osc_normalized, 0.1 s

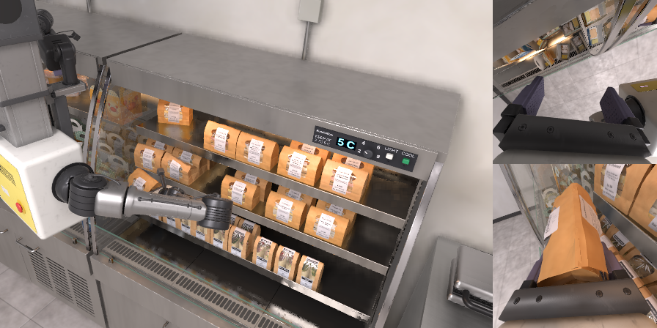R 395 -27 1068, 6 94 -34, 100 -6 1, 68. L 288 357 1525, 14 -1 -99, -38 -92 -4, 94. Base. Camera -369 -1125 2065, 66 52 -54, 65 -76 6

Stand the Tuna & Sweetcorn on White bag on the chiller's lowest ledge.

[-0.022, 0.051, -0.134, -0.017, 0.006, 0.037, -0.42, 0.000, 0.000, 0.000, 0.000, 0.000, 0.000, -1.00, 0.000, 0.000, 0.000]
